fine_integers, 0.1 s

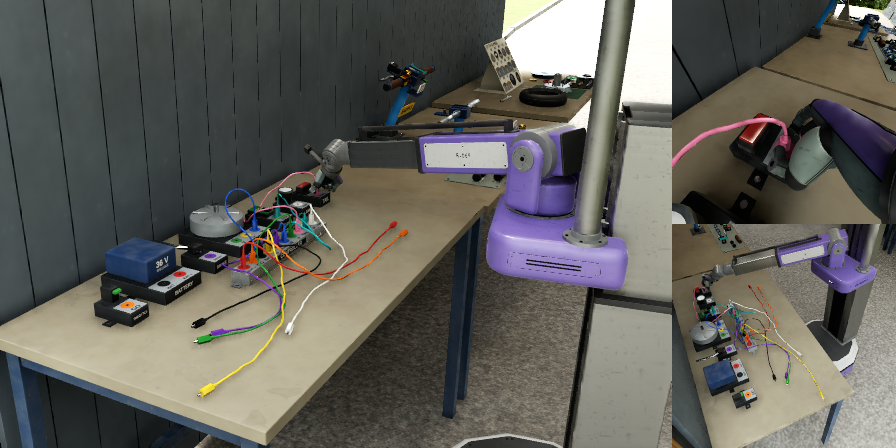R 765 -490 36, 50 2 -86, -8 -100 -6, 0, tips 21 34 106, 19 60 103, 7 32 69, -8 29 64, -17 30 56. Base. Camera 38 1626 805, 27 -89 -37, -95 -30 1
76548,-49024,3638,-29901,1384,-8059,0,2114,3393,10568,1893,5999,10305,678,3192,6924,-755,2870,6365,-1706,3046,5579,0,0,0

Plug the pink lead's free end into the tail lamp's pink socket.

76580,-49020,3923,-29888,1367,-8076,500,1966,2697,10568,1795,6649,10450,678,3192,7124,-855,2920,6715,-1672,3059,5680,2,-4,-1
